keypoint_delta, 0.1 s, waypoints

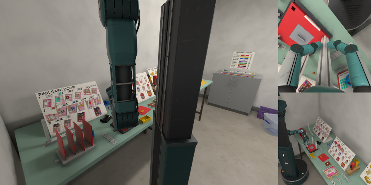R -104 469 720, 1 100 1, -47 2 -88, 17, tips 0 -15 151, 14 8 152, -17 10 152. Base. Camera 559, 0 35 94, 100 -1 0

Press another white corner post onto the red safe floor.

R500501499507499517491499484t500489501i508504500m493504501 B500500500
